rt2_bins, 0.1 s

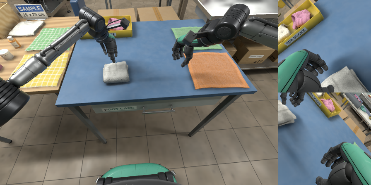R 521 -218 919, 0 0 -100, 94 34 0, 32, tips 15 24 124, 21 70 125, 4 70 125, -13 71 122, -27 72 109. L 634 62 862, -18 -7 -98, -98 4 17, 36, tips 15 -21 124, 21 -73 125, 4 -73 125, -12 -73 122, -27 -75 109. Base. Head -5 47. Camera 132 -20 1267, 57 -5 -82, -8 -100 0

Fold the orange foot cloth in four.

0 128 128 128 128 128 128 171 128 128 128 128 128 128 128 128 128 128 128 128 128 128 128 128 128 134 128 121 128 158 128 128 128 128 128 128 128 128 128 128 128 128 128 128 128 128 128 128 128 128
